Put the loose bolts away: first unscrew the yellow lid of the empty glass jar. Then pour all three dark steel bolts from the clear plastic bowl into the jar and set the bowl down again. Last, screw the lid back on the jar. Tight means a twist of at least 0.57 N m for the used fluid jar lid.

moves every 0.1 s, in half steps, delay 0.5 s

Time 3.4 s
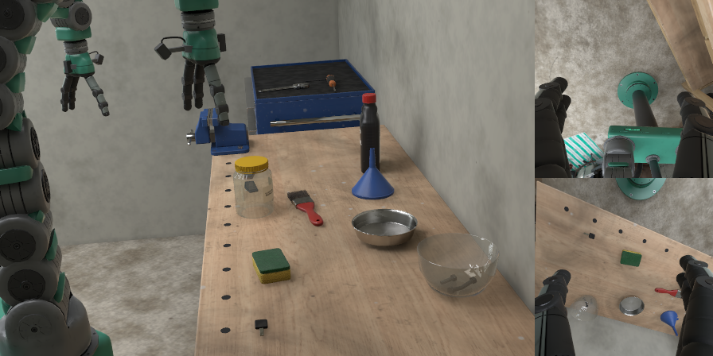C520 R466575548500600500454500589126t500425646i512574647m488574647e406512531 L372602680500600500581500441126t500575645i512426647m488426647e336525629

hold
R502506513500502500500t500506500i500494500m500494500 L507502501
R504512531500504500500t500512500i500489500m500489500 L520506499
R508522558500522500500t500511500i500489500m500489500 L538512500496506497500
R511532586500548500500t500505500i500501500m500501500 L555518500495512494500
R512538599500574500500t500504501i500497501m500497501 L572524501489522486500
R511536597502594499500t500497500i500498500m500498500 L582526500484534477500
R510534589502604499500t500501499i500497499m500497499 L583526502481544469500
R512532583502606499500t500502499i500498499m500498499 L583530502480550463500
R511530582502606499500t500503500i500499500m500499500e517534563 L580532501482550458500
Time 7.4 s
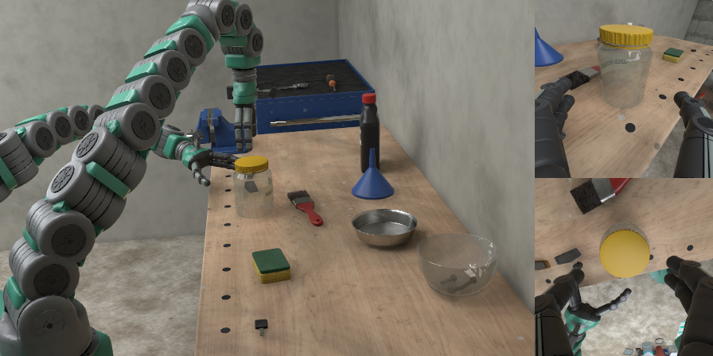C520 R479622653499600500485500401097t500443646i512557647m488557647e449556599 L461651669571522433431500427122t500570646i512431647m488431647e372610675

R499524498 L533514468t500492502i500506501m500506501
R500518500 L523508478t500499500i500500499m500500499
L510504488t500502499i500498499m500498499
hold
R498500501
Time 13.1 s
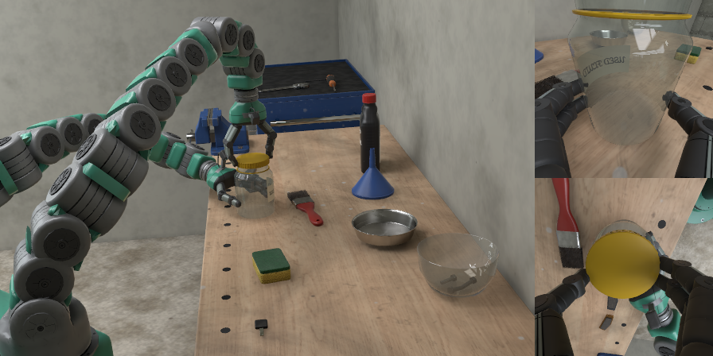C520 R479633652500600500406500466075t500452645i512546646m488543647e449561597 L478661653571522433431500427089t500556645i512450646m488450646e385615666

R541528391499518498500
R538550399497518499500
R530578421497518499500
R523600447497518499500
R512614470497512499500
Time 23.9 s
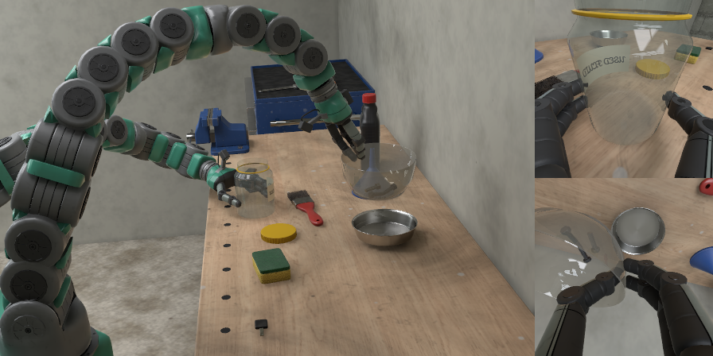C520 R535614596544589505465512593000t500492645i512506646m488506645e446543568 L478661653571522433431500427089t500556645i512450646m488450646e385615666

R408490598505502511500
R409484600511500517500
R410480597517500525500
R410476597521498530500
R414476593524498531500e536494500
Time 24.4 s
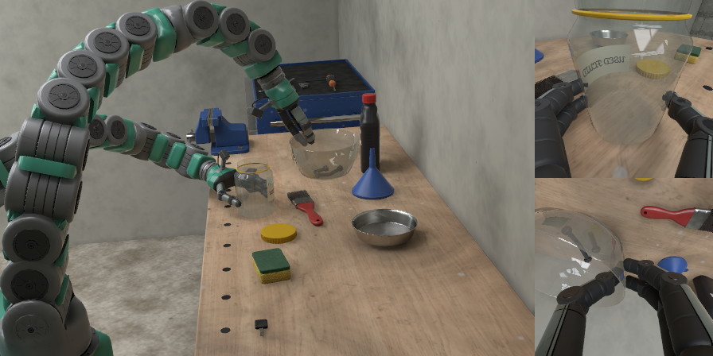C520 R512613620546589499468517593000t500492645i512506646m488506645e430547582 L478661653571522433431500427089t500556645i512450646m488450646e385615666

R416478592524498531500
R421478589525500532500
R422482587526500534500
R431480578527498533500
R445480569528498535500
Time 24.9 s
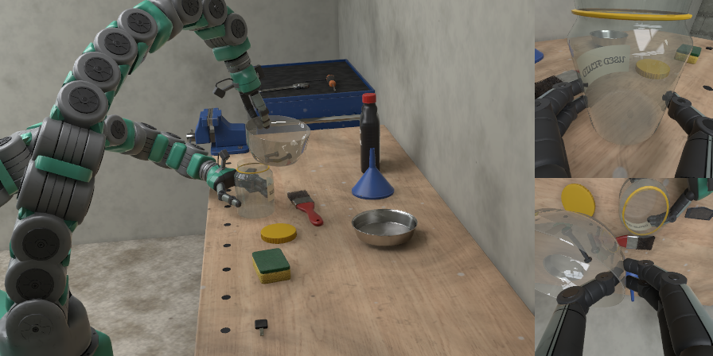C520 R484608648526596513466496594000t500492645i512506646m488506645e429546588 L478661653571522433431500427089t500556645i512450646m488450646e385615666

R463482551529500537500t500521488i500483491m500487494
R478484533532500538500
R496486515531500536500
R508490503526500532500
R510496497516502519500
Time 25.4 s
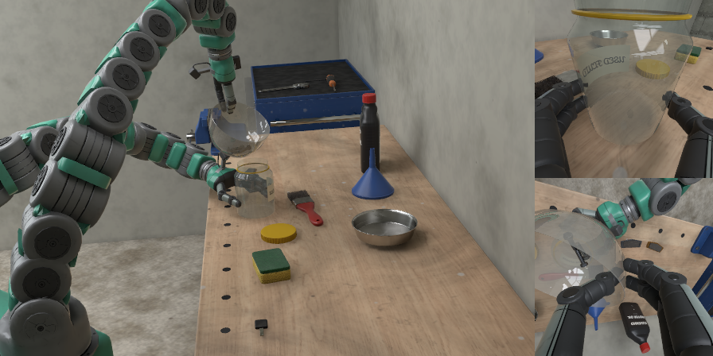C520 R464603670498594535471466590000t500492645i512506646m488506645e437547591 L478661653571522433431500427089t500556645i512450646m488450646e385615666

hold
R502500499
hold
hold
hold
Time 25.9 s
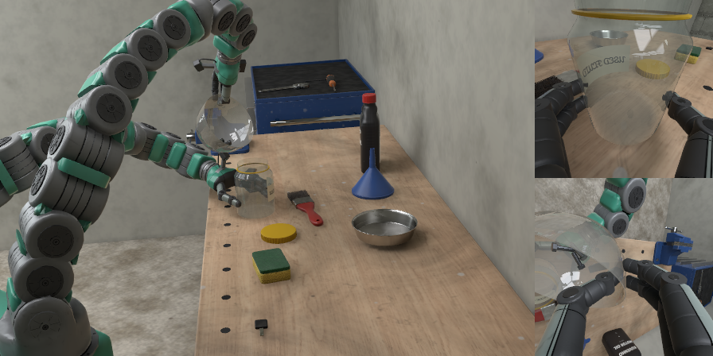C520 R462600675473579555485440579000t500492645i512506646m488506646e444545585 L478661653571522433431500427089t500556645i512450646m488450646e385615666

R512500492510500511500
R521500483518500523500
R525500479519500526500
R524502481518500523500
R523502484517500521500
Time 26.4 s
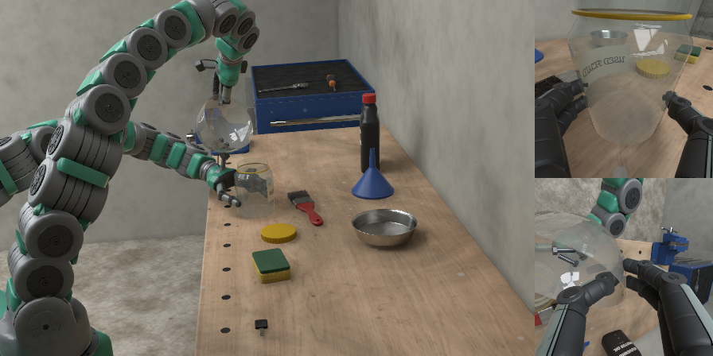C520 R462600675473579555485440579000t500492645i512506646m488506646e444545585 L478661653571522433431500427089t500556645i512450646m488450646e385615666

R521504483514500520500
R519502484513500518500
R518500487512500516500
R518502487511500514500
R516502488511500514500
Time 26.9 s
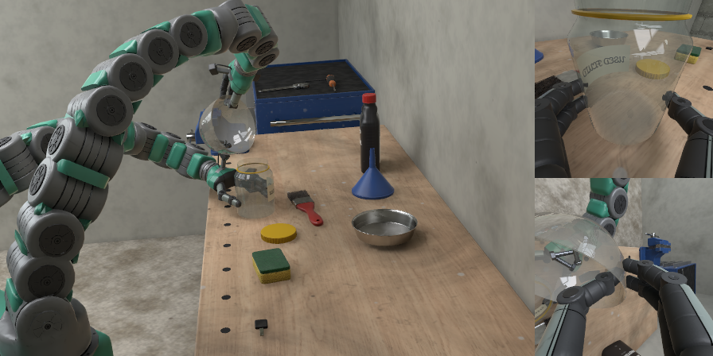C520 R468600671459562567499426567000t500492645i512505646m488506646e455547577 L478661653571522433431500427089t500556645i512450646m488450646e385615666

R514502489511500514500
R516502488511500514500
R518502487511500514500
R519502489511502514500
R521502488512502516500
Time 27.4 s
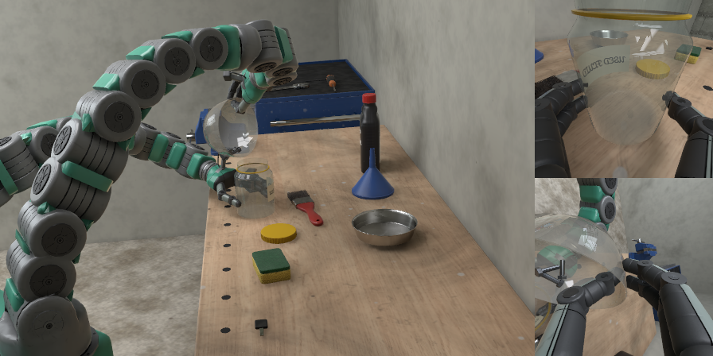C520 R472600668452548573510420559000t500492645i512505646m488506646e462551573 L478661653571522433431500427089t500556645i512450646m488450646e385615666

R520504486513500518500
R522504485513500518500
R522506485513500518500
R521504483514500520500
R521504483514500520500
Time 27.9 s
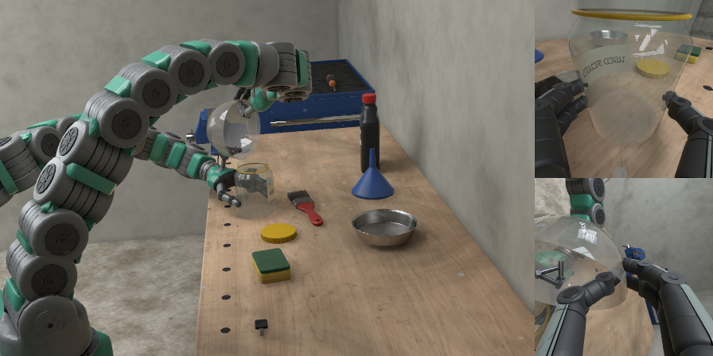C520 R477600664446531578523416549000t500492645i512505646m488507646e472558567 L478661653571522433431500427089t500556645i512450646m488450646e385615666

R523504482514502520500
R523506484514502520500
R525508483517500521500
R523510484517500521500
R520506486513500518500
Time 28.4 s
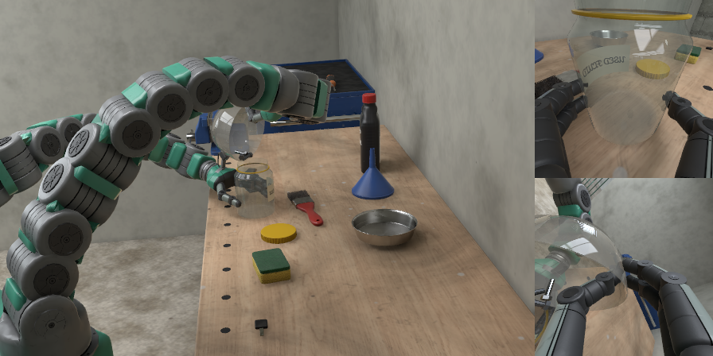C520 R482601660443511581537415538000t500492645i512505646m488507646e481568562 L478661653571522433431500427089t500556645i512450646m488450646e385615666

R513504489508500512500
R508504494505500506500
hold
hold
hold
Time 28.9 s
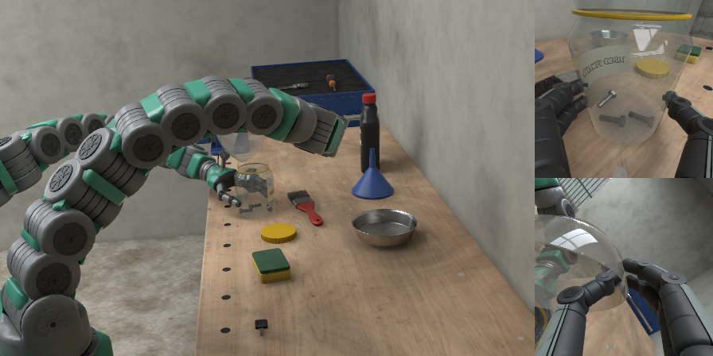C520 R488602656444492582552419527000t500492645i512505646m488507646e488578559 L478661653571522433431500427089t500556645i512450646m488450646e385615666

R492496506495500494500
R484492512489500486500t500521488i500485492m500485493
R470488521481500474500
R462486523472500460500e440406523
R461484517465500450500e424390526
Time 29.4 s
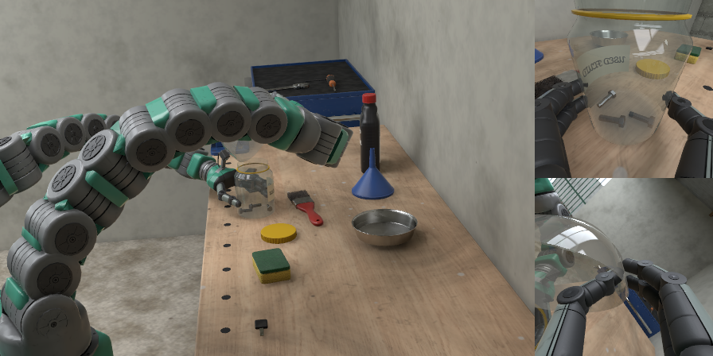C520 R489603655444487582555420524000t500492645i512505646m488507646e490582558 L478661653571522433431500427089t500556645i512450646m488450646e385615666

R472492507457502443500e414392524
R488488490458502441500e415404517 L500498500
R505490473459500442500e420420514
R523494456456500441500 L500500500
R534496446457500443500
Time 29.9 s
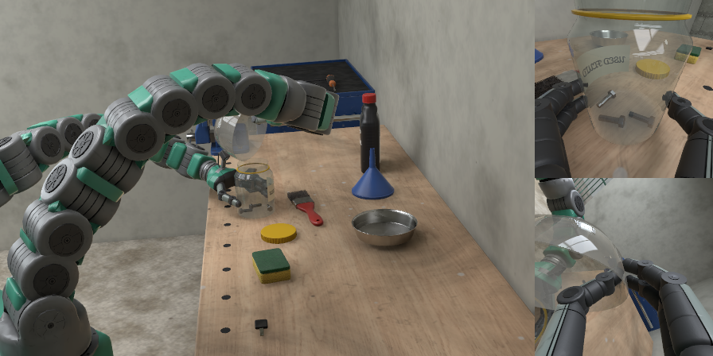C520 R482601660445519581532415541000t500492645i512505646m488507646e478564563 L478661653571522433431500427089t500556645i512450646m488450646e385615666

R543506437459500442500
R549516432459500442500
R556522428457500443500
R563528423457500443500
R571534417459500442500
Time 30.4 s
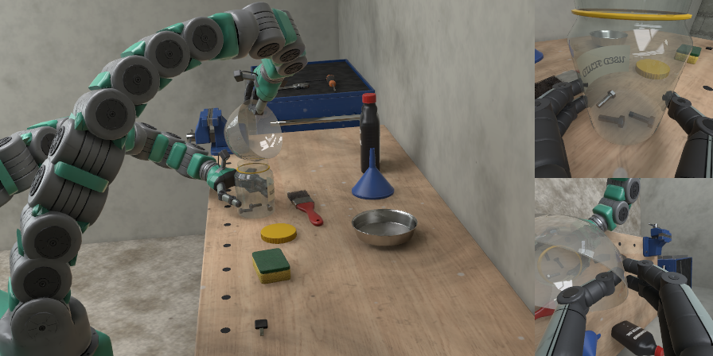C520 R485600651470572563489432572000t500492645i512505646m488507646e458544566 L478661653571522433431500427089t500556645i512450646m488450646e385615666

R581536410459500444500 L500498500
R587534404467502454500
R593528399474502464500
R598520395482500477500e524518481
R600512394491500491500e556512459
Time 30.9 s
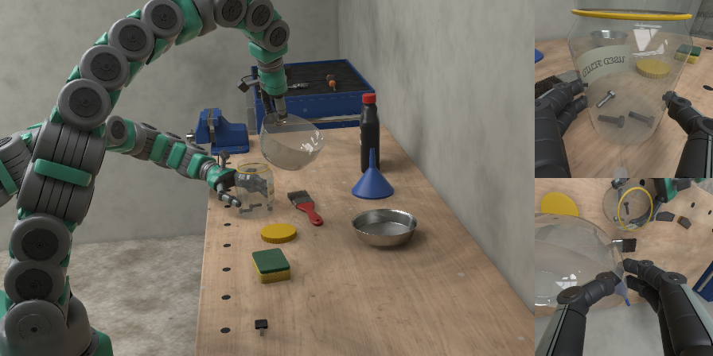C520 R502607630515594530464477590000t500492645i512506646m488507646e440539572 L478661653571522433431500427089t500556645i512450646m488450646e385615666

R601512393
R599518396499500498500
R599532396
R599550396
R599570396
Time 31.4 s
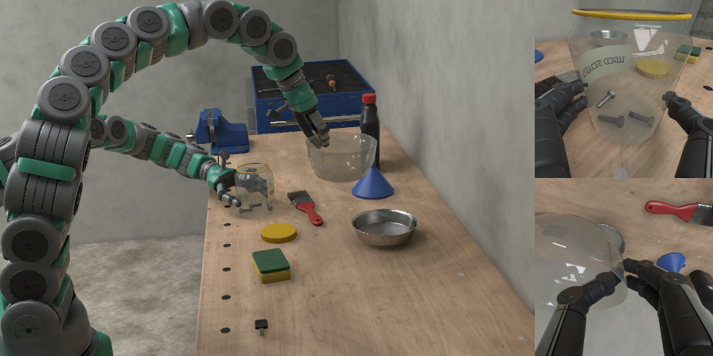C520 R528613603540591511462506592000t500492644i512506646m488507646e442544570 L478661653571522433431500427089t500556645i512450646m488450646e385615666

R596578400
R585590410
R571588426
R555586444
R539580461e540554478
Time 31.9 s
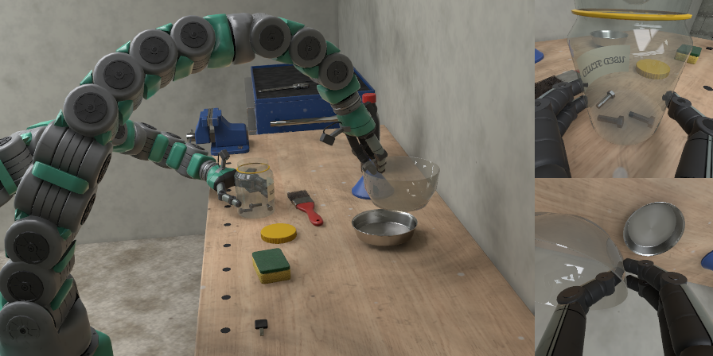C520 R554623576541591511462506592000t500492644i512506646m488507646e465548553 L478661653571522433431500427089t500556645i512450646m488450646e385615666

R521568479
R511556490
R502536499
R498520501
R498508501
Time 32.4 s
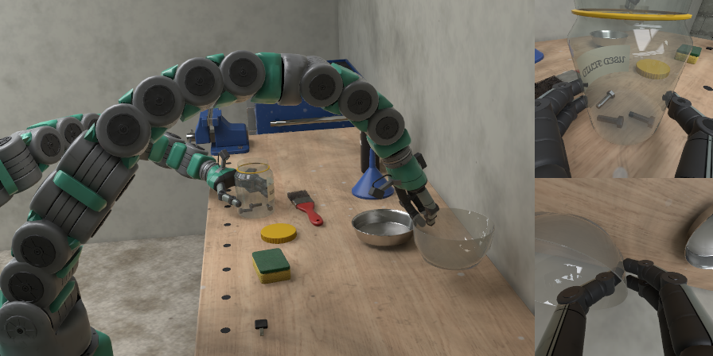C520 R572646557541591511462506592000t500492644i512506646m488507646e484563540 L478661653571522433431500427089t500556645i512450646m488450646e385615666

hold
hold
hold
Rt500511495i500492497m500492497
R500498500t500499500i500499500m500499500
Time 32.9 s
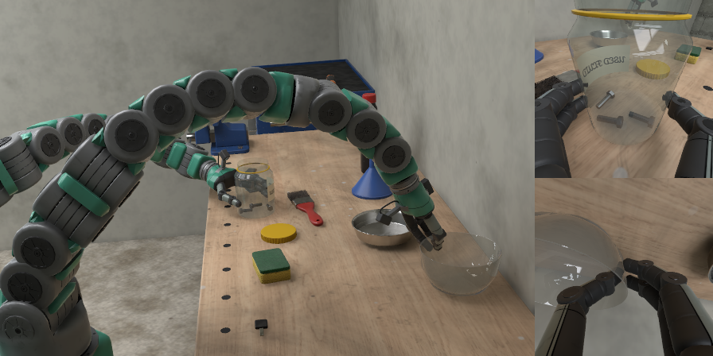C520 R573655556541591511462506592000t500492644i512506646m488507646e486567540 L478661653571522433431500427089t500556645i512450646m488450646e385615666

Ri500501500m500501500
Rt500499500i500501500m500502500
Rt500499499i500502499m500503499
Rt500498499i500503499
R500498500t500491500i500511500m500509500
R500494500t500486501i500515501m500514501
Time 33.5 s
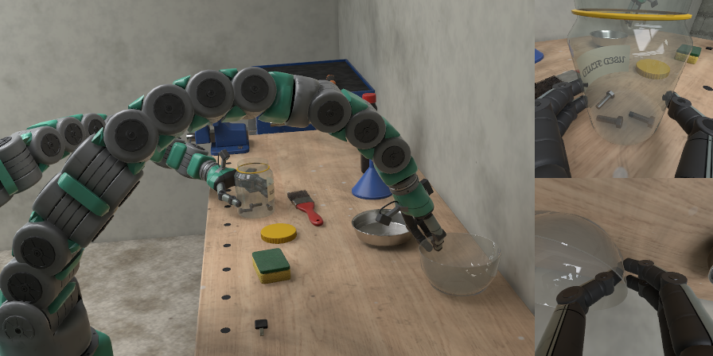C520 R573654556541590511462507592000t500490645i512507646m488507646e486567540 L478661653571522433431500427089t500556645i512450646m488450646e385615666

R500474500t500482501i500518501m500518501
R496450502t500481500i500519500m500519500
R480428514498498501500t500481500i500519500m500520500
R459420531495492503500t500481500i500519500m500520500
R433440550489478505500t500482500i500519500m500519500
R412470565483466511500t500482500i500519500m500519500
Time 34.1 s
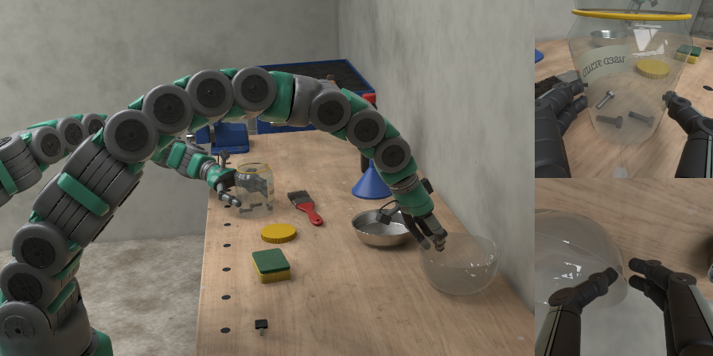C520 R573653556541591511462507592023t500479645i512519647m488518646e486566540 L478661653571522433431500427089t500556645i512450646m488450646e385615666

R400486573479458512500t500486500i500515500m500515500
R401494575478452515500
R401492575479448517500e451488555 Lt500471499
R401492575479446517500
R401496575482446518500
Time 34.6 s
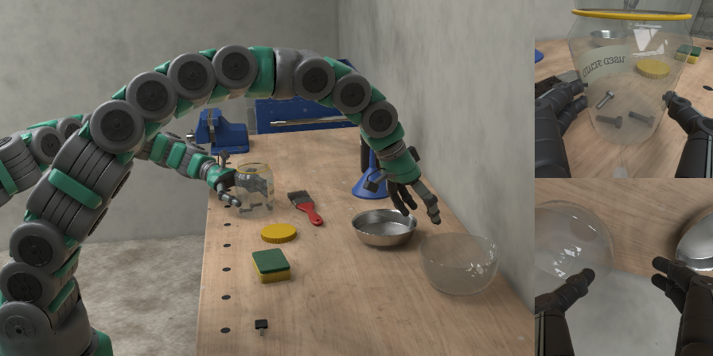C520 R565638562539591510455510589074t500453646i512544647m488545647e477557544 L478661653571522433431500427089t500556645i512450646m488450646e385615666

R401500575485446519500
R401506575486446518500
R402518572487446520500
R405534571489446519500
R409550569491448518500
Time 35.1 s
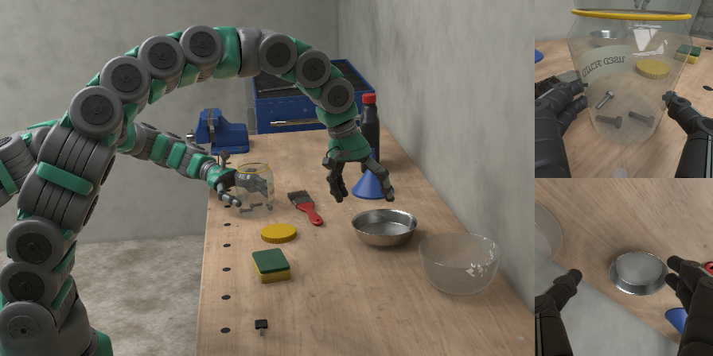C520 R538634581525597506421517559102t500439646i512559647m488559647e462551559 L478661653571522433431500427089t500556645i512449646m488450646e385615666

R415564563494458516500e473536553
R425572556497470512500
R446566540
R462550527501494502500
R481528511
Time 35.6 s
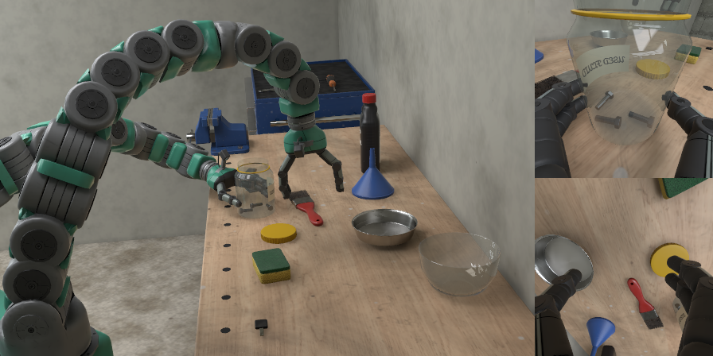C520 R510639602507600502401507508103t500439646i512559647m488559647e450551575 L478661653571522433431500427089t500556645i512449646m488450646e385615666

R494508505500500500500
hold
hold
R500514500t500502500i500499500m500498500
R500530500t500504500
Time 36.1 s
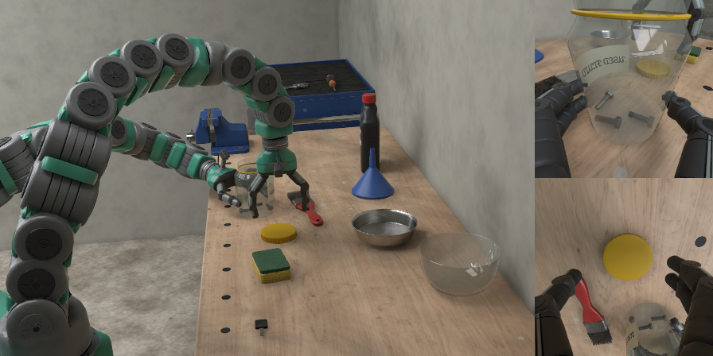C520 R494655613500600500401500489103t500439646i512559647m488559647e444559584 L478661653571522433431500427089t500556645i512449646m488450646e385615666

R499544498t500502500m500499500
R499548498t500503500i500499500m500499500
R499542498t500506501i500496501m500496501
R499530498t500499500i500500499m500499500
R499516498t500502500i500497500m500497500
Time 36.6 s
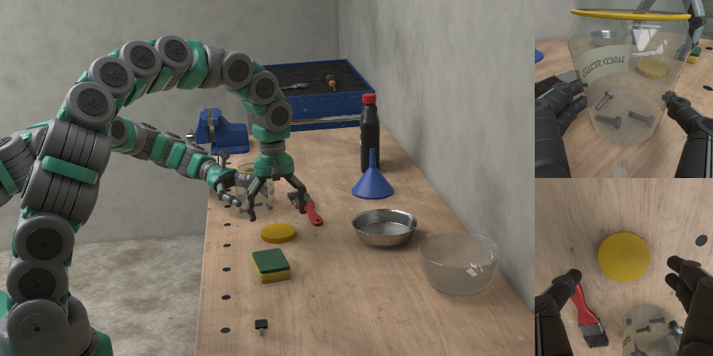C520 R494657613500600500401500490101t500440646i512559647m488559647e445560585 L478661653571522433431500427089t500556645i512449646m488450646e385615666

Rt500497499i500501499m500501499
hold
hold
Rt500503500i500497500m500497500
Rt500509500i500491500m500491500
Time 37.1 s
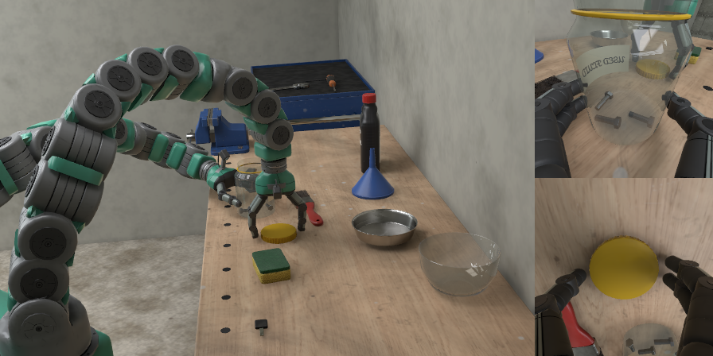C520 R494667613500600500401500490094t500445646i512556647m488556647e446565587 L478661653571522433431500427089t500556645i512449646m488450646e385615666

Rt500512500i500487500m500487500
Ri500488500m500488500
Rt500503500i500488500m500488500
Rt500499500i500497500m500497500
Rt500511500i500492500m500492500
Rt500524499i500487499m500486499
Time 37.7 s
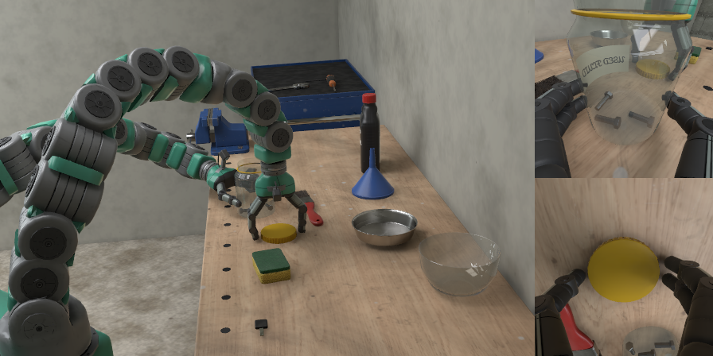C520 R494668613500600500401500490086t500448645i512552646m488551646e446565587 L478661653571522433431500427089t500556645i512449646m488450646e385615666

R500496500t500525498i500485499m500484499
R500480500t500528497i500479498m500479498
R500456500t500528496i500478497m500478497
R500424500500496500500
R501398502501490502500
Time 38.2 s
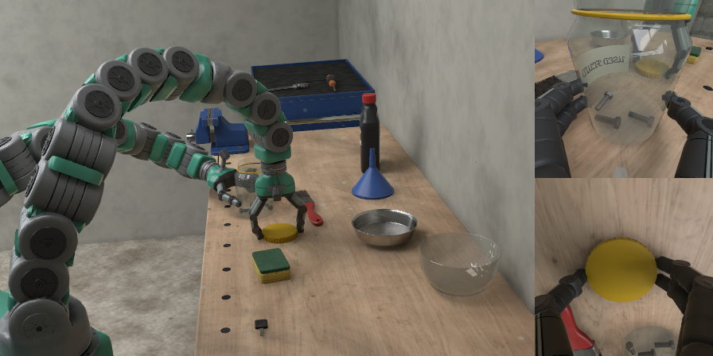C520 R494667613500600500401500490078t500449645i512545647m488545647e446565587 L478661653571522433431500427089t500556645i512449646m488450646e385615666

R497384508501480502500
R494380521500472500500
R483394544498468501500
R475412572498466501500
R467446596500466500500e514514529
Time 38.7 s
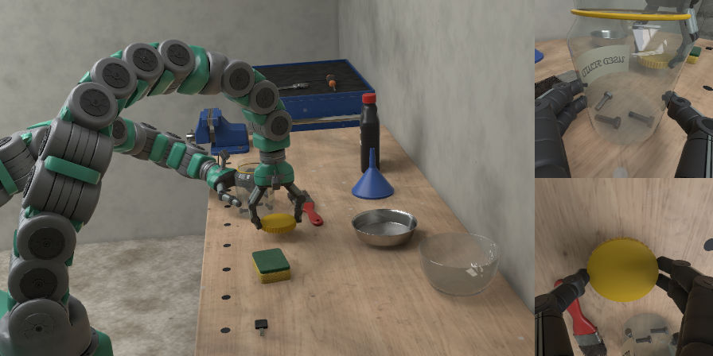C520 R494655613501600500401501488077t500451645i512545646m488545647e444557583 L478661653571522433431500427089t500556645i512449646m488450646e385615666

R462476610501468502500e526534539
R461496603501476502500e534542542
R466502594501486502500e534544543 L500500500
R473508578503492501500e521534543
R481522556e505524538
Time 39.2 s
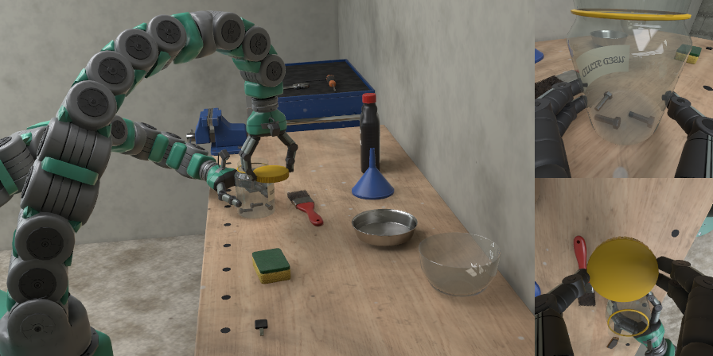C520 R490630622501600500406500465077t500451645i512545646m488545647e442548582 L478661653571522433431500427089t500556645i512449646m488450646e385615666

R489524532e498514523
R495516513
hold
hold
hold
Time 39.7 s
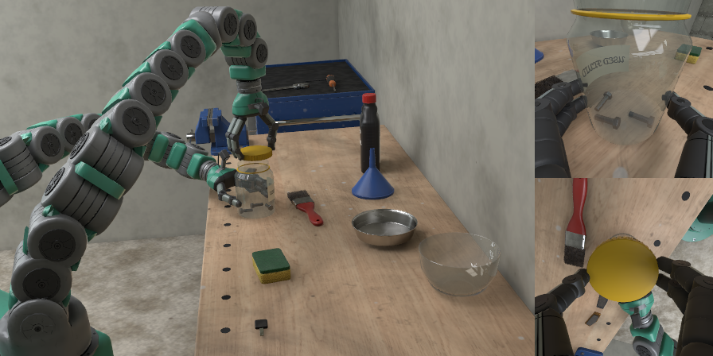C520 R481627648500600500415500448077t500451645i512545646m488545647e449559595 L478661653571522433431500427089t500556645i512449646m488450646e385615666

R499506498
R498512496
R499514498
R498512501
R499512503
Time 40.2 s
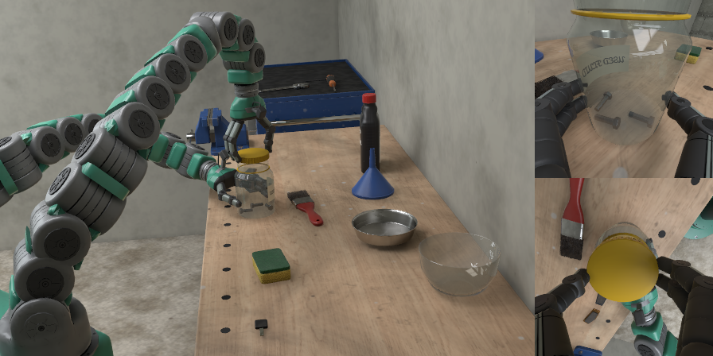C520 R480630651500600500415500448077t500451645i512545646m488545647e449560596 L478661653571522433431500427089t500556645i512449646m488450646e385615666

R500512500
R500514500t500526497 L500498500
R500514500
R500514500
hold
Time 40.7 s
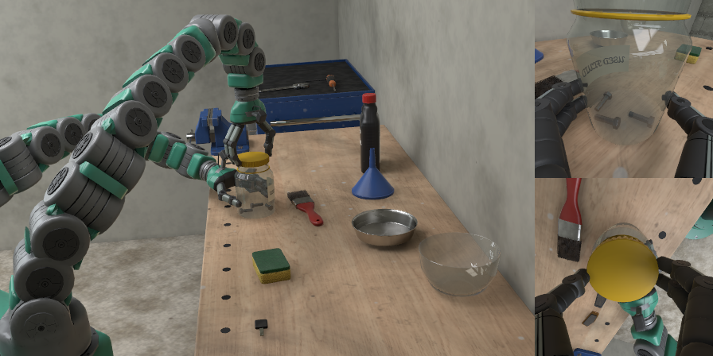C520 R480633651500600500415500448077t500451645i512545646m488545647e448560597 L478661653571522433431500427089t500556645i512449646m488450646e385615666

hold
R497504499
R497496499
R500494500
R504494503
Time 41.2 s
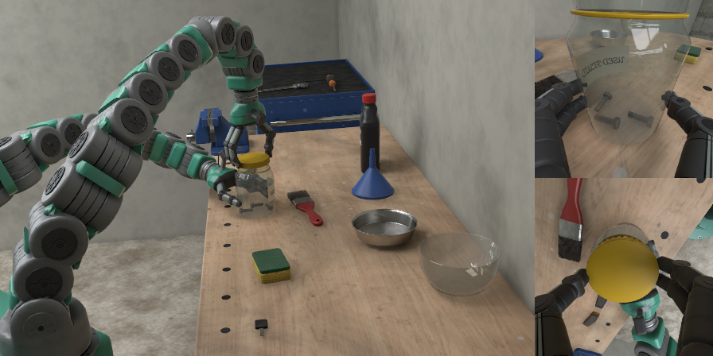C520 R480634651501600501415502448077t500451645i512545646m488545646e446560597 L478661653571522433431499427089t500555646i512449646m488450646e385615666

R502498504
R501504502
R500508500
R500510500
R500510500
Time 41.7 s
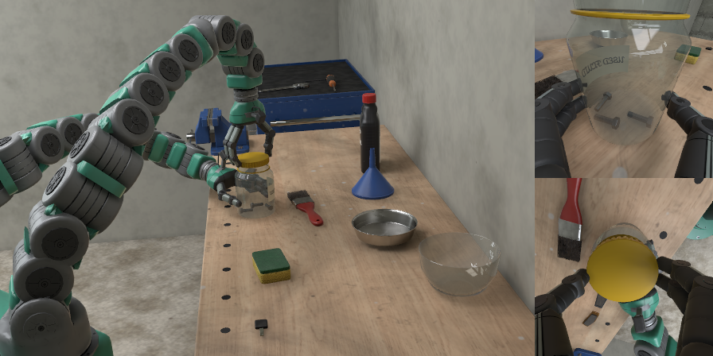C520 R480633651501600500415501448077t500451645i512545646m488545646e448560597 L478661653571522433431500427089t500555646i512449646m488449646e385615666

R500510500
hold
hold
R500502500
hold
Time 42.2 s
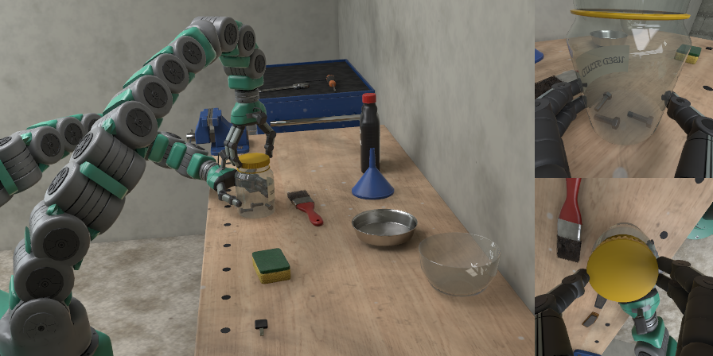C520 R480634651500600500415500448077t500451645i512545646m488545646e448561597 L478661653571522433431500427089t500555646i512449646m488449646e385615666

R500502500500504500500
R500504500500524500500
R501504502500550500500
R501506502500576500500
R500506500500594500500
R500506500500606500500
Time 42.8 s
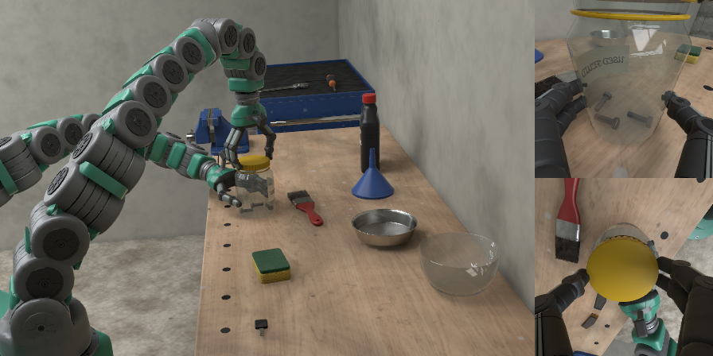C520 R480635651500600500415500448077t500451645i512545646m488544646e448561597 L478661653571522433431500427089t500555646i512449646m488449646e385615666

R500504500500610500500
R500504500500610500500
R500504500500610500500
R500504500500610500500
R500504500500612500500
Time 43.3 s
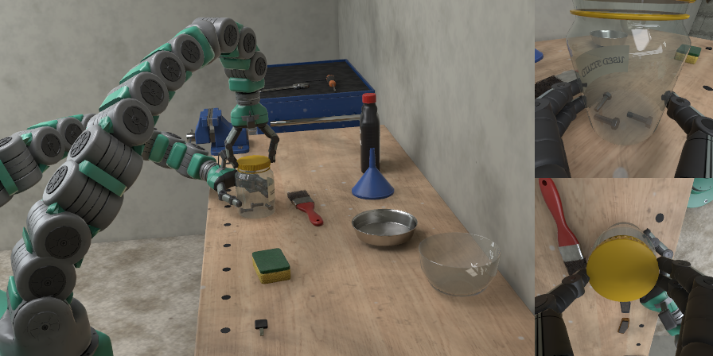C520 R480635651500600500400500505077t500451645i512545646m488544646e446559599 L478661653571522433431500428089t500555646i512449646m488449646e386615666

R501504502500612500500
R501504502500610500500
R500504500500610500500
R502504499502612499500
R500504500502610499500
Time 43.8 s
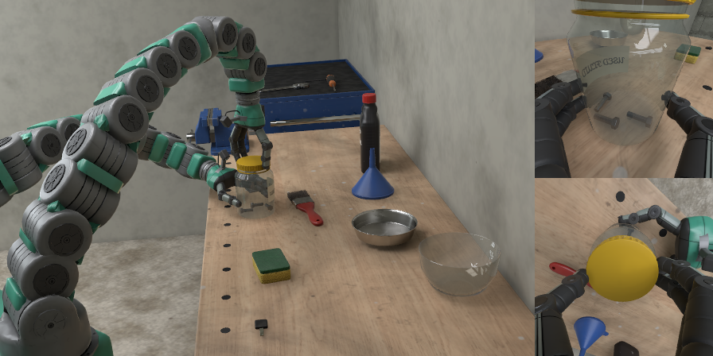C520 R480635651500600500450500587077t500451645i512545646m488544646e445557599 L478661653571522433431500428089t500555646i512449646m488449646e385615666

R500504500502610499500
R498504501502612499500
R499504498502612499500
R499504498502610499500
R499504498502610499500
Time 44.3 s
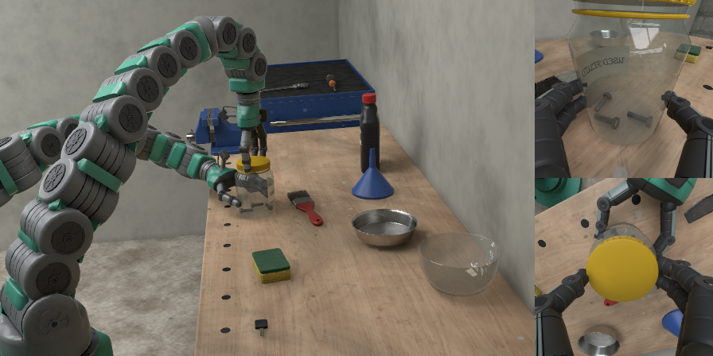C520 R481636651500600499547500589077t500451645i512545646m488544646e445557600 L478661653571522433431500428089t500555646i512449646m488449646e385615666

R499504498500610500500
R498504496500608500500
R496504497499590498500
R497504499499568498500
R497504499500548500500
